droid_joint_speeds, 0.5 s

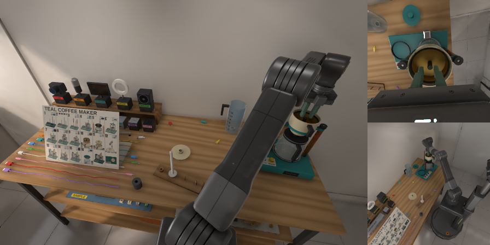R joints 33 58 33 0 90 -27, 611 -436 305, 0 0 -100, -10 -100 0, 24. Torso joints 529. Base. Camera -83 10 780, 76 12 -64, 15 -99 0

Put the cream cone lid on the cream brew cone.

[-0.26, -0.36, 0.63, 0.00, -0.27, 0.23, 0.59, 0.000, 0.000, 0.000, 0.000]
